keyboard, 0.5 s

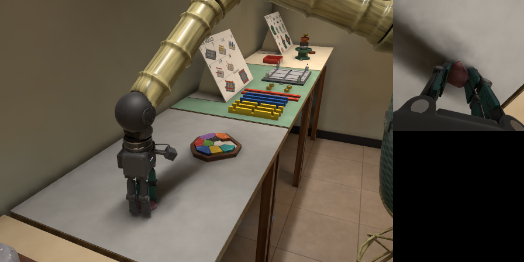R -133 491 668, 0 100 1, -18 1 -98, 41. Camera 517, 0 42 91, 100 1 0

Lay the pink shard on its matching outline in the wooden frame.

> d9 r16 w13 e2 x4
